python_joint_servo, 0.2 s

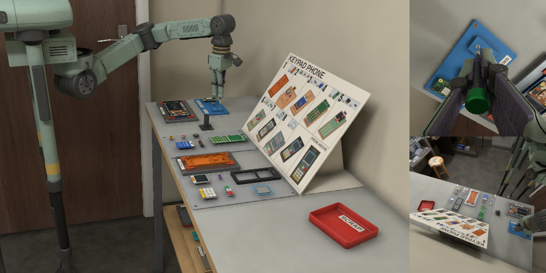R joints -32 107 77 92 72 103 -4, 718 -148 929, 0 0 -100, -87 -49 0, 6. Torso joints 558. Base. Camera 32 -1436 1420, 40 81 -42, 90 -43 3
arm.servo_j([-0.553, 1.863, 1.336, 1.601, 1.264, 1.790, -0.062])
arm.gripper.move(0.006)
torso.move(0.558)
base.move(0.000, 0.000, 0.000)

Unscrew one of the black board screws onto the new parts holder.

arm.servo_j([-0.561, 1.863, 1.333, 1.609, 1.262, 1.792, -0.062])
arm.gripper.move(0.000)
